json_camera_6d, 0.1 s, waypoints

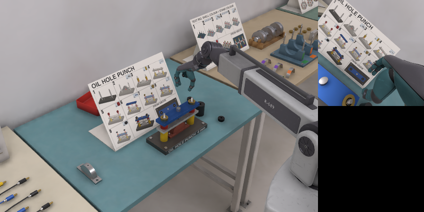R 109 -88 1628, -4 84 55, -75 -38 53, 47, tips 14 17 122, 24 78 123, 6 78 123, -8 31 78, -18 32 70. Base. Camera 1858, 0 -82 -57
{"arm": {"position": [0.109, -0.088, 1.628], "rotation": [-0.656, 0.391, -0.646, -0.754, -0.382, 0.534], "gripper": 0.047, "thumb": [0.014, 0.017, 0.122], "index": [0.024, 0.078, 0.123], "middle": [0.006, 0.078, 0.123], "ring": [-0.008, 0.031, 0.078], "little": [-0.018, 0.032, 0.070]}, "base": [0.000, 0.000, 0.000]}

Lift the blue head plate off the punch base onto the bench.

{"arm": {"position": [0.105, -0.068, 1.597], "rotation": [-0.631, 0.392, -0.669, -0.775, -0.363, 0.518], "gripper": 0.046, "thumb": [0.015, 0.017, 0.122], "index": [0.024, 0.078, 0.123], "middle": [0.006, 0.078, 0.123], "ring": [-0.008, 0.031, 0.077], "little": [-0.017, 0.032, 0.070]}, "base": [0.000, 0.000, 0.000]}
